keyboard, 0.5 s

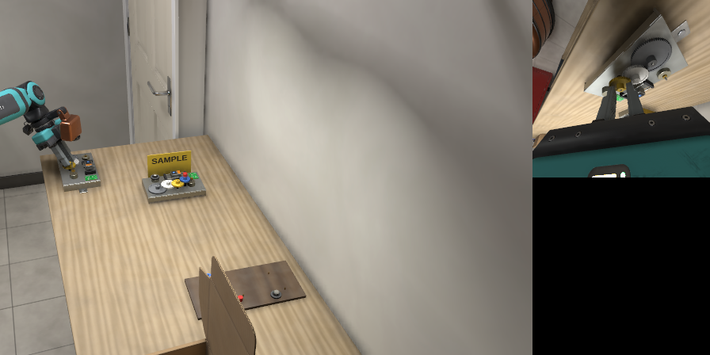R -549 928 1505, 49 87 -10, 20 0 98, 19. Base. Camera 988, 4 53 85, 100 -8 0

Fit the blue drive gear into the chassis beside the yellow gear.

> d25 r49 s23 j1
